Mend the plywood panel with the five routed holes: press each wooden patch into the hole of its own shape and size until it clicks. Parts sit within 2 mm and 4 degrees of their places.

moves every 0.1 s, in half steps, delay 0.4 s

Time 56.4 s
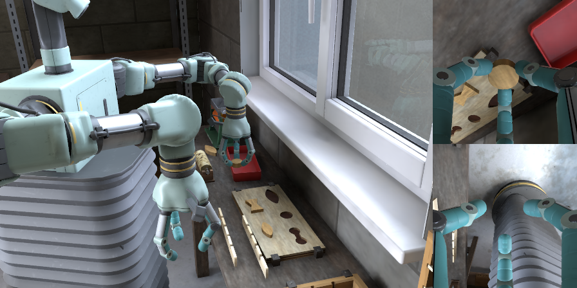C524 R482620408500600500401500510049t500467647i528516647m472516647e425552367 L512648548499600500503500600030t500522646i521488646m480488646e485589616

L565506386
L567522396
L570538410
L562554438
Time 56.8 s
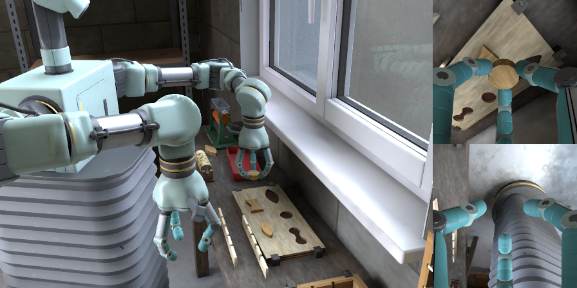C524 R482620408500600500401500510049t500467647i528516647m472516647e425552367 L524648527499600500503500600030t500522646i521488646m480488646e498590595

L553560465
L538556491
L524546501
L512526506
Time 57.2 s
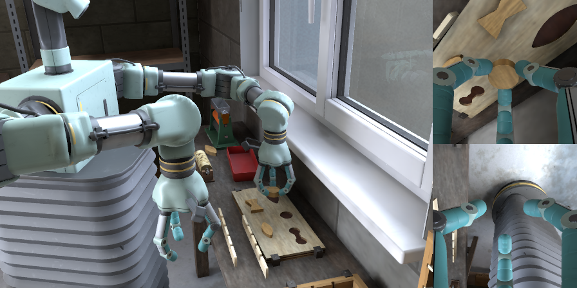C524 R482620408500600500401500510049t500467647i528516647m472516647e425552367 L536653508499600501503500600030t500522646i521488646m480488646e505592574

hold
hold
hold
hold
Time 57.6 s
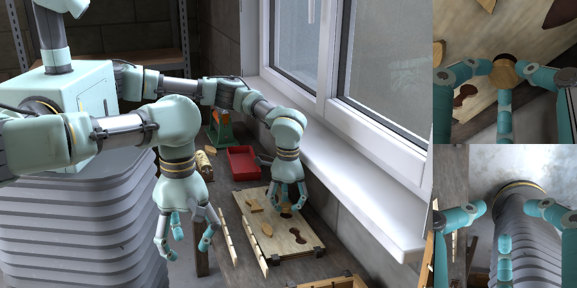C524 R482620408500600500401500510049t500467647i528516647m472516647e425552367 L543663505499600500503500600030t500522646i521488646m480488646e506597565

hold
L496498504
L496498506
hold
Li486507494m512507494
hold
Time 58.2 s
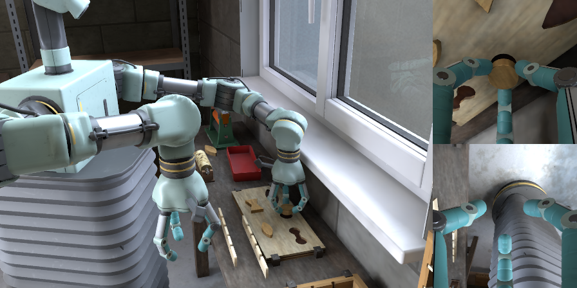C524 R482620408500600500401500510049t500467647i528516647m472516647e425552367 L544664505500600500503500600030t500522646i521488646m480488646e506598565

hold
L498500500
L498504500
L496508500
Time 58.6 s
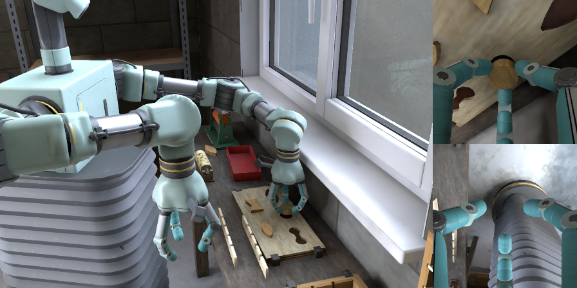C524 R482620408500600500401500510049t500467647i528516647m472516647e425552367 L544664506500600500503500600030t500521646i521487646m479488646e505598565

L496510500
L498510500
L498510502
hold
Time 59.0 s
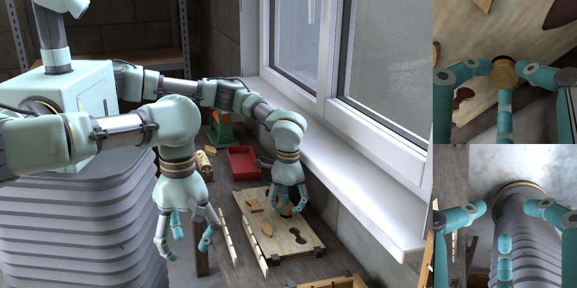C524 R482620408500600500401500510049t500467647i528516647m472516647e425552367 L544664506500600500503500600030t500521646i521487646m479488646e505598565

hold
L498498502
hold
hold
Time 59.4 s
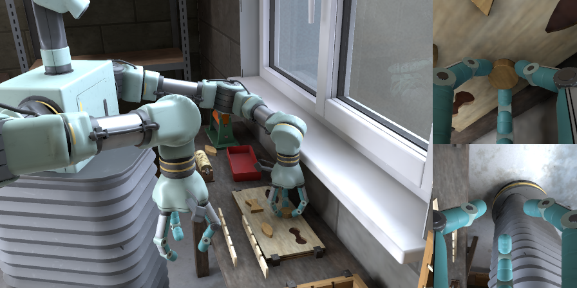C524 R482620408500600500401500510049t500467647i528516647m472516647e425552367 L543667505500600500503500600030t500521646i521487646m479488646e505600564

L498498502t500495498i493504497m507504497
L498500502t500499500i499500500m501500500
Lt500502500i501499500m499499500
L498498502t500503500i502499500m498499500
L498496502t500504500i503498500m497498500
L498492502i503498500m497498500
L498482502t500503500i502499500
L496474504t500503500
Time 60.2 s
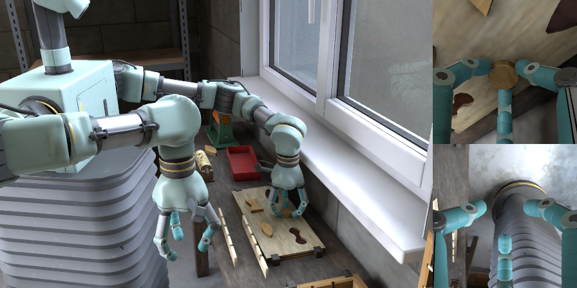C524 R482620408500600500401500510049t500467647i528516647m472516647e425552367 L544667505500600500503500600033t500523646i522486646m478487646e505600564

L488474508t500503500i501500500
L476482513
L466492519i501500500
L465500521t500501500m499500500
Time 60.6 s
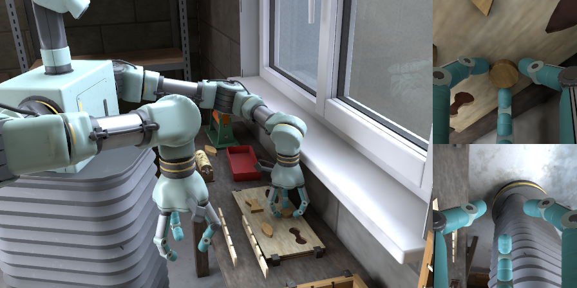C524 R482620408500600500401500510049t500467647i528516647m472516647e425552367 L544666505500600500503500600041t500527646i525485646m475485646e505600565

L472512517
L486520508
L496526502
L498526502
